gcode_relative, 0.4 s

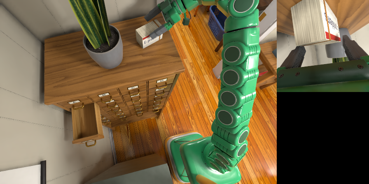R 694 277 1414, 4 83 -56, -100 5 0, 94. Camera 221 417 1896, 36 -3 -93, -23 -97 -6

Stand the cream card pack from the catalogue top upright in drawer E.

G91 G1 X0.1 Y10.3 Z-17.6 A-2.4 B0.0 C1.0 S94.0
